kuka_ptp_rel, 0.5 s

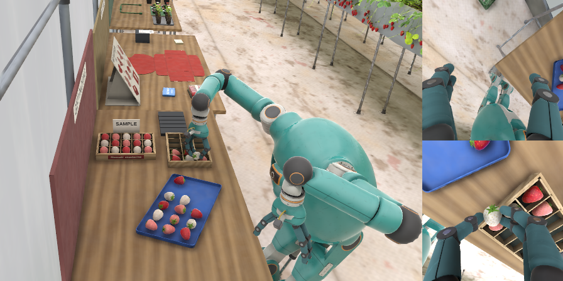R joints 89 96 -50 130 104 -91 111, 385 -291 81, 0 0 -100, 60 -80 0, 26, tips 0 -23 146, 12 20 147, -12 20 147. L joints 140 111 -87 111 -66 109 -21, 376 412 225, 0 0 -100, 59 -81 0, 126, tips 0 75 145, 12 -74 147, -12 -74 147. Torso joints 395. Camera 905 1157 1027, -32 -81 -50, -94 32 8

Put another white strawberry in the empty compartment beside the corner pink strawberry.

R: PTP_REL {A1 -6.79, A2 20.51, A3 -2.31, A4 3.81, A5 4.68, A6 10.88, A7 15.23}
R: GRIP(22.9)
L: PTP_REL {A1 -0.04, A2 -0.12, A3 -0.05, A4 -0.11, A5 -0.03, A6 -0.05, A7 -0.02}
